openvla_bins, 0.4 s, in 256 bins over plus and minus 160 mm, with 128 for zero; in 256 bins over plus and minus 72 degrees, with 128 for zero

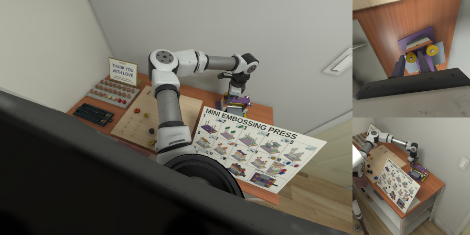R 295 -100 685, 1 55 84, 29 -80 52, 33. Base. Head 22 56. Camera 642, 0 -56 -83

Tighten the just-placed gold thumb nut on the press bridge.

128 128 128 128 128 128 0 128 128 128 128 128
